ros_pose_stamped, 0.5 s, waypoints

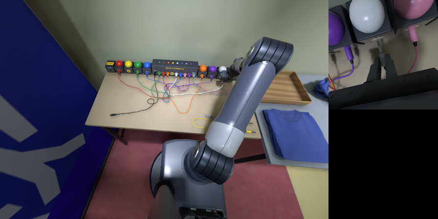R 646 -216 39, 34 1 -94, 0 -100 -1, 12. Base. Head 5 62. Camera 6 158 729, 47 4 -88, 9 -100 0
pose: {position: {x: 0.6461, y: -0.2158, z: 0.0386}, orientation: {x: -0.985, y: -0.002, z: -0.171, w: 0.004}}
gripper: {position: 0.0122}
base: {forward: 0.0000, left: 0.0000, turn_left: 0.000}
head: {pan: 0.087, tilt: 1.080}

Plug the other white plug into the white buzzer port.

pose: {position: {x: 0.6748, y: -0.2152, z: 0.0393}, orientation: {x: -0.984, y: -0.001, z: -0.177, w: 0.005}}
gripper: {position: 0.0063}
